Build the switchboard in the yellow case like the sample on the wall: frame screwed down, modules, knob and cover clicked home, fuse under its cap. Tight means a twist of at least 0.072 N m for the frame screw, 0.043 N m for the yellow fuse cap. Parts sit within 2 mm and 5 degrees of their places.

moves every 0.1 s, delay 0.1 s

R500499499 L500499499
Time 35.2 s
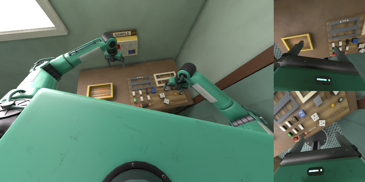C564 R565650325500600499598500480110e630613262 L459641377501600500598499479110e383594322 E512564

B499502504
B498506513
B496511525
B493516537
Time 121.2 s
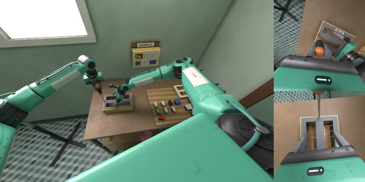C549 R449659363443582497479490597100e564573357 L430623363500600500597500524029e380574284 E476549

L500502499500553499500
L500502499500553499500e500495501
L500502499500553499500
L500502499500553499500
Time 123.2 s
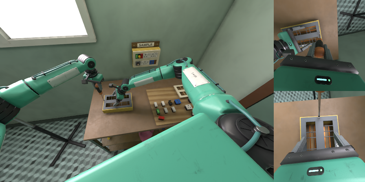C549 R450659363443582497479490597100e565573356 L430622363500600500401500512029e378565285 E476549

L500498498500449500500
L500499499500447500500
L500499499500447501500e503502502
L500499499500447501500
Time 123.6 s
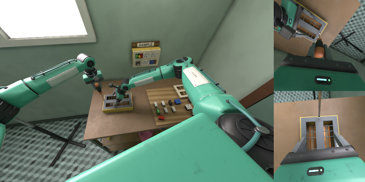C549 R450659363443582497479490597100e565573356 L430621363500600500423500437029e379566285 E476549

L500499499500447500500
L500500498500447500500
L500499498500447501500e502502501
L500499499500447501500
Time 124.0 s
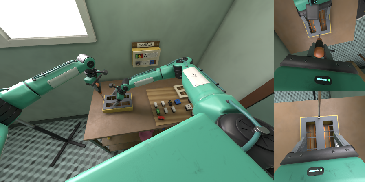C549 R450659363443582497479490597100e565573357 L430622363500600499493499400029e379568285 E476549

L500498499501447501500
L500499499501447500500e501504500
L500499499500447500500
L500499498500447500500
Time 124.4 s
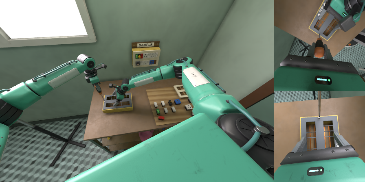C549 R450660363443582497479490597100e564573356 L430622363500600500561500420029e379569284 E476549

L500499498500447500500
L499499499500447500500e502504501
L500499499500447500500
L501499498500447501500
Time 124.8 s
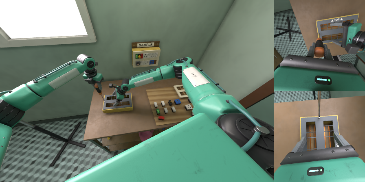C549 R450660363443582497479490597100e565573357 L430622363500600500600500501029e379572284 E476549

L501499498500447501500e503505501
L500499499501447500500
L500498499501447500500
L500499498500447500500e503506501
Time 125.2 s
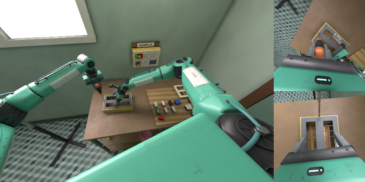C549 R450659363443582497479490597100e565573357 L430622363500600500568500574029e380575284 E476549

L500499499500447501500
L500499499500450501500
L501499498500470500500
L500499498501490500500e501498502
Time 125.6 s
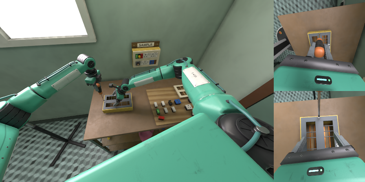C549 R449659363443582497479490597100e564573356 L430622363500600500510500600029e380577284 E476549

hold
L500498499
hold
hold
hold
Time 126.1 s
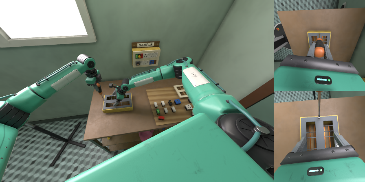C549 R450660363443582497479490597100e565573357 L430622363500600500506500600029e380576284 E476549

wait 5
L500501498
L500504498
L500504498
L500503498500504500500
L500503499500523500500
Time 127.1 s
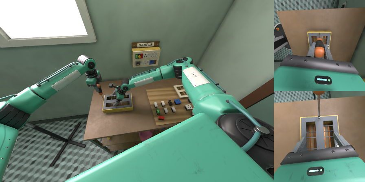C549 R449659363443582497479490597100e564573357 L430623362500600500507500600029e380577284 E476549

L500503499499543500500
L500502499499551500500
L500502499500553499500e499494501
L500502498500554499500
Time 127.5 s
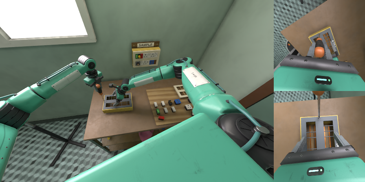C549 R449660363443582497479490597100e564573357 L430623363500600500557500582029e380576284 E476549

L500502499500554500500
L500502499500554500500
L500502499500553499500e500493502
L500502499500554499500
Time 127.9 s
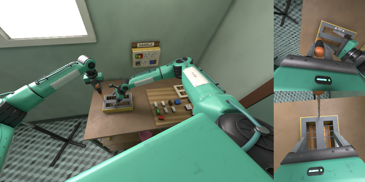C549 R449659363443582497479490597100e564573357 L430623363500600500599500514029e379573284 E476549

L500502499500554499500
L500502499500554500500
L500502499500554499500
L500502499500553499500e501495502
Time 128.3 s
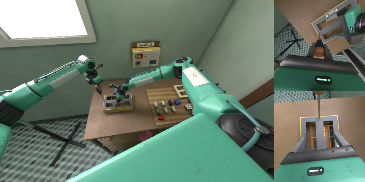C549 R449659363443582497479490597100e564573357 L430623363500600500578500437029e379570285 E476549

L501502499500553499500
L501502498500553499500
L501502498500554499500
L500502499500554499500
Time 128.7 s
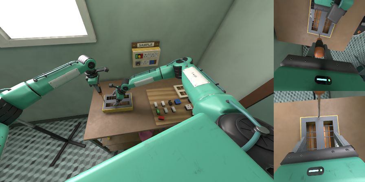C549 R449659363443582497479490597100e564573357 L430623363500600500497500400029e379568285 E476549

L500502499500554499500e500497500
L500502499500554499500
L501502498500554499500
L501502498500553499500
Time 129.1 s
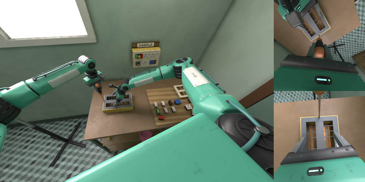C549 R449660363443582497479490597100e564573357 L430623363500600500424500435029e379567285 E476549

L500502498500553499500e501497502
L500502499499554499500
L500501499499550499500
L500498498500530499500
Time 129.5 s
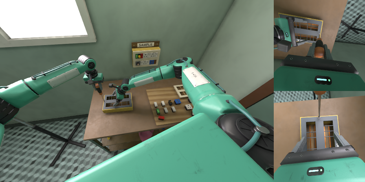C549 R449659363443582497479490597100e564573357 L430623363499600500401499510029e379565285 E476549

L500494498500507499500
L500493498500479500500
L501496498500457500500e503499503
L501499499500449500500e502501501
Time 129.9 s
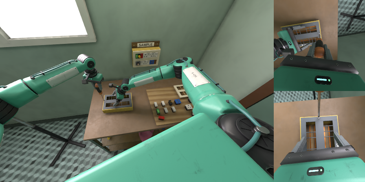C549 R450659363443582497479490597100e565573356 L430622362500600500401500513029e378565285 E476549

L500499499500448501500
L500499499500448501500
L500499499501447501500e501503500
L500499499501447501500
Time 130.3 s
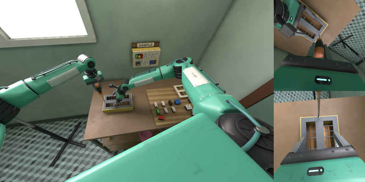C549 R450660363443582497479490597100e565573356 L430622362500600499422500438029e379566285 E476549

L500499499500448500500
L500499498500447500500e501503500
L499499498500447501500
L500498499500447500500
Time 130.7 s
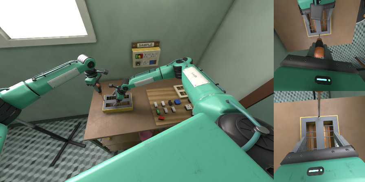C549 R450660363443582497479490597100e564573356 L430622362500600500503500400029e378568284 E476549

L501499499500447500500e503504502
L500499499500447501500
L500499499500447501500
L500499499501447500500e501504500
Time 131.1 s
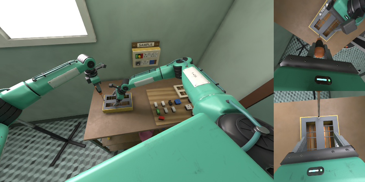C549 R450659363443582497479490597100e565573357 L430622363500600500568500426029e379569285 E476549

L500499498501447500500
L499499498500448500500
L500499498500447500500
L500498499500447500500e503503502
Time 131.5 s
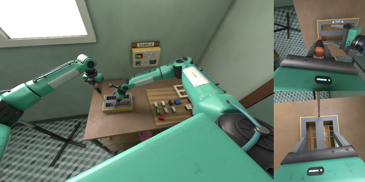C549 R450659363443582497479490597100e565573357 L430622362500600500600500509029e379572284 E476549

L500499499500447500500
L500499498500447501500
L501499498500447501500
L501499499501447500500e503504502
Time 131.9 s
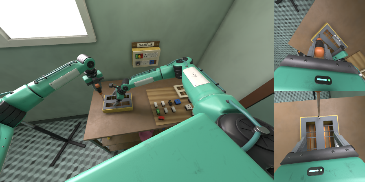C549 R450659363443582497479490597100e565573357 L430622362500600500561500579029e380574284 E476549

L500499499501450500500
L499498498500470500500
L500499498500490500500
hold
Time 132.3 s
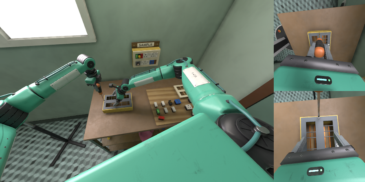C549 R450659363443582497479490597100e565573357 L430622362500600500509500600029e380575284 E476549

hold
hold
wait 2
L500501499
L500503500
